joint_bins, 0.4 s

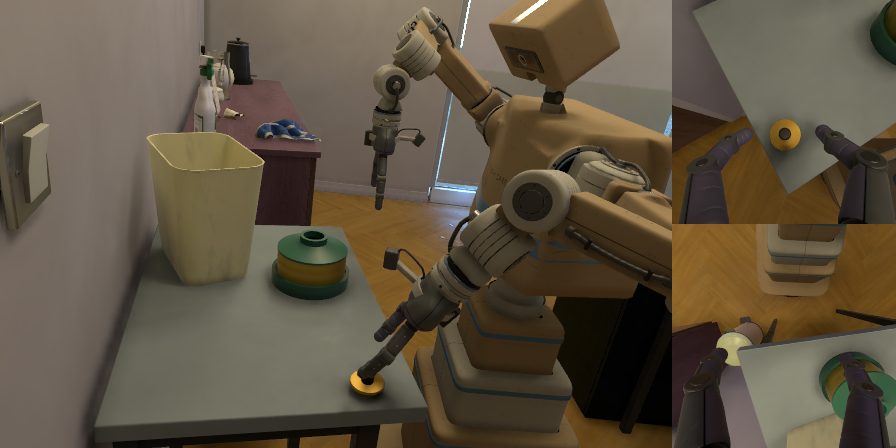R joints 134 2 -104 99 -70 38 99, 341 -60 141, 0 0 -100, 0 100 0, 126, tips 0 -74 146, 0 74 147. L joints 104 93 -85 133 -72 -3 -157, 365 419 69, 51 -16 -85, -30 -95 0, 73, tips 0 45 146, 0 -44 146. Torso joints 376. Base. Camera 459 1015 503, -3 -92 -38, -99 -1 10

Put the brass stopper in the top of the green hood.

128 128 128 128 128 128 128 255 128 128 128 128 128 128 119 131 120 126 142 121 121 94 128 116 128 128 140 128 128 128 128 128
